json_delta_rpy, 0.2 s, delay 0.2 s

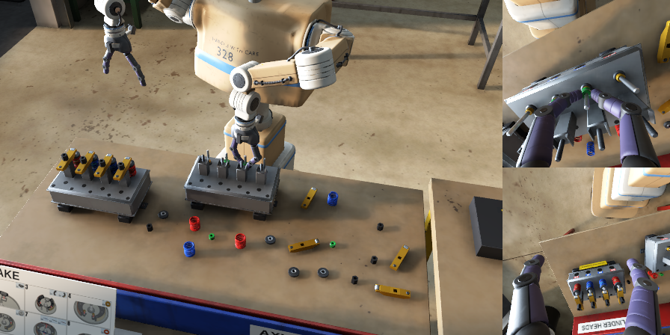R 324 -307 299, 0 0 -100, 0 100 0, 126, tips 0 -74 146, 0 74 147. L 328 134 123, 0 0 -100, 7 100 0, 11, tips 0 15 145, 0 -13 145. Base. Camera 1304 674 1142, -65 -34 -68, -47 88 1

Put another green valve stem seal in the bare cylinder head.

{"left": {"grip": 0.15, "thumb": {"thumb_x": 0.0, "thumb_y": 1.4, "thumb_z": 0.0}, "index": {"index_x": 0.0, "index_y": -1.2, "index_z": 0.0}}}
